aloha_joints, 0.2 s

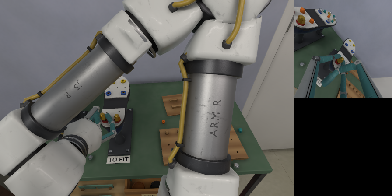R joints 161 16 -90 143 -97 98 16, 466 -24 193, 88 -3 -47, 15 -93 33, 36, tips 0 -16 200, -38 -22 122, -11 7 199. Torso joints 127. Base. Camera 88 -177 590, 74 3 -67, -2 -100 -6
[2.806, 0.271, -1.567, 2.502, -1.690, 1.703, 0.286, 0.20, 0.000, -0.016, 0.200, -0.038, -0.022, 0.122, -0.011, 0.007, 0.199, 0.127, 0.000, 0.000, 0.000]

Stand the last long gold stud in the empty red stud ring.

[2.942, 0.220, -1.669, 2.506, -1.679, 1.595, 0.348, 0.18, 0.000, -0.014, 0.200, -0.038, -0.022, 0.123, -0.010, 0.005, 0.199, 0.128, 0.000, 0.000, 0.000]
